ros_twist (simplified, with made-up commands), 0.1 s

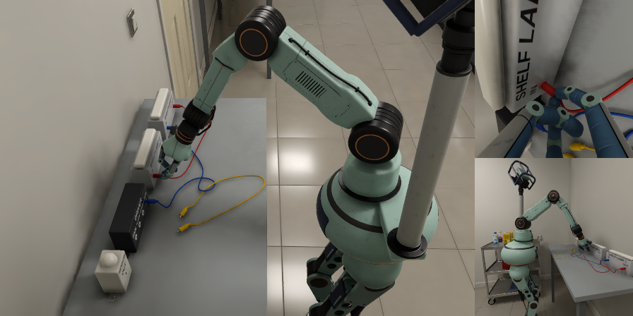R 603 -128 51, 54 17 -82, -83 23 -50, 16, tips 0 28 103, 9 5 146, -8 6 146. Base. Camera 272 828 982, 6 -74 -67, -100 -5 -4

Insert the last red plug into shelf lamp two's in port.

twist: {linear: {x: -0.008, y: 0.002, z: -0.010}, angular: {x: 0.00, y: 0.00, z: 0.00}}
gripper: {position: 0.000}
thumb: {thumb_x: 0.000, thumb_y: 0.000, thumb_z: 0.000}
index: {index_x: 0.008, index_y: 0.006, index_z: 0.011}
middle: {middle_x: 0.001, middle_y: 0.010, middle_z: 0.003}
cmd_vel: {linear: {x: 0.000, y: 0.000}, angular: {z: 0.00}}
